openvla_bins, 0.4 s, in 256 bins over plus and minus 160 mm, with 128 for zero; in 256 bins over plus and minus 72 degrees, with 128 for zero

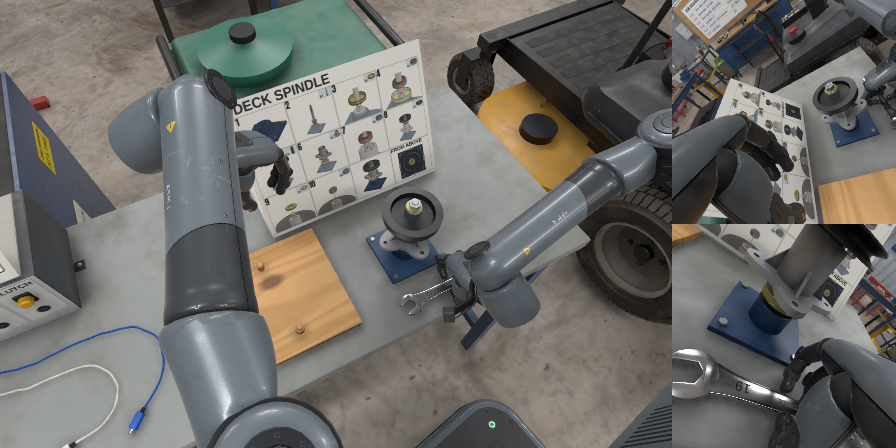R 235 127 885, 1 50 86, -18 -85 50, 8, tips 18 31 107, 26 68 108, 6 44 75, -13 40 66. L -110 -47 661, 0 54 84, -69 61 -39, 34, tips 17 -22 123, 26 -72 125, 6 -72 124, -13 -40 67. Base. Camera 822, -1 -52 -85

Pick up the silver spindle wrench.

128 128 128 128 128 128 5 128 130 126 127 123 127 128 128 125 128 128 126 128 128 128 128 128 128 90 128 128 128 128 128 128 128 128 128 128 128 128 128 128 128
